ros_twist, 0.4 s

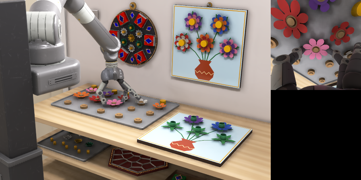R 608 234 831, -1 -7 -100, 88 -47 3, 71, tips 0 -48 176, 30 122 159, 0 46 178, -30 122 159. Base. Camera -680 -1134 1527, 69 65 -32, 69 -72 1

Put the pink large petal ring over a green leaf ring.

twist: {linear: {x: 0.001, y: -0.011, z: 0.066}, angular: {x: 0.00, y: 0.00, z: 0.00}}
gripper: {position: 0.056}
thumb: {thumb_x: 0.000, thumb_y: 0.000, thumb_z: 0.000}
index: {index_x: 0.000, index_y: -0.010, index_z: 0.007}
middle: {middle_x: 0.000, middle_y: 0.000, middle_z: 0.000}
ring: {ring_x: 0.000, ring_y: 0.000, ring_z: 0.000}
cmd_vel: {linear: {x: 0.000, y: 0.000}, angular: {z: 0.000}}
